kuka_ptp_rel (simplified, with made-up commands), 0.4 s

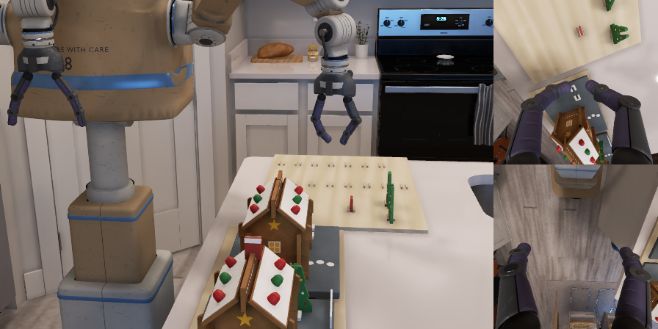R joints 126 -13 -105 79 -73 39 93, 347 8 291, 0 0 -100, 0 100 0, 126, tips 0 -74 146, 0 74 147. L joints 125 19 96 118 57 21 18, 160 585 211, -3 1 -100, 35 94 0, 19, tips 0 22 145, 0 -14 145. Torso joints 652. Base. Camera 1588 587 604, -94 -13 -30, -13 99 -2

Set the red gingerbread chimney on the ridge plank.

R: PTP_REL {A1 -0.06, A2 0.11, A3 -0.02, A4 0.10, A5 0.03, A6 -0.08, A7 -0.01}
L: PTP_REL {A1 -2.56, A2 15.67, A3 4.38, A4 -5.05, A5 -4.08, A6 -7.41, A7 5.46}
L: GRIP(20.0)
L: SET_thumb({thumb_x 0.0, thumb_y -0.5, thumb_z 1.1})
L: SET_index({index_x 0.0, index_y -6.0, index_z 2.2})
